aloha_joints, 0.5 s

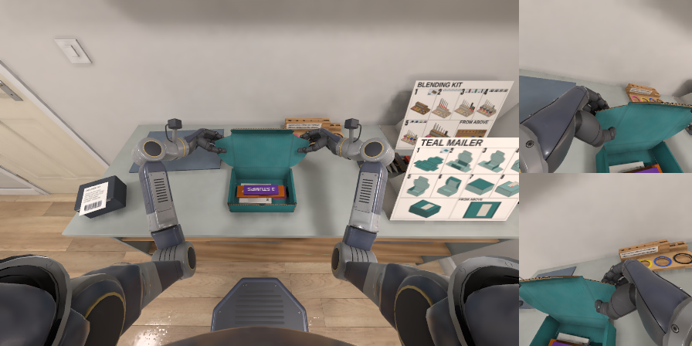R joints 17 28 -1 94 50 -79 23, 573 -150 175, 12 83 -54, 99 -14 0, 32, tips 15 23 124, 21 69 125, 4 70 125, -13 69 122, -28 70 109. L joints 8 28 8 95 46 -80 22, 573 133 173, 11 -83 -55, -99 -14 0, 30, tips 15 -23 124, 21 -68 125, 4 -68 125, -12 -68 122, -28 -68 109. Torso joints 552. Base. Head 0 52. Camera 109 0 607, 61 0 -79, 0 -100 0
[0.141, 0.485, 0.132, 1.657, 0.800, -1.394, 0.391, 0.31, 0.015, -0.023, 0.124, 0.021, -0.068, 0.125, 0.004, -0.068, 0.125, -0.012, -0.068, 0.122, -0.028, -0.068, 0.109, 0.295, 0.493, -0.012, 1.642, 0.872, -1.374, 0.406, 0.33, 0.015, 0.023, 0.124, 0.021, 0.069, 0.125, 0.004, 0.070, 0.125, -0.013, 0.069, 0.122, -0.028, 0.070, 0.109, 0.552, 0.000, 0.000, 0.000, 0.002, 0.906]

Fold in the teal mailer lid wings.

[0.141, 0.486, 0.132, 1.658, 0.799, -1.395, 0.392, 0.14, 0.015, -0.030, 0.124, 0.021, -0.057, 0.126, 0.004, -0.058, 0.125, -0.012, -0.058, 0.122, -0.028, -0.059, 0.109, 0.295, 0.493, -0.012, 1.642, 0.872, -1.374, 0.406, 0.18, 0.015, 0.031, 0.124, 0.021, 0.062, 0.125, 0.004, 0.062, 0.125, -0.013, 0.059, 0.122, -0.028, 0.060, 0.109, 0.552, 0.000, 0.000, 0.000, 0.002, 0.906]
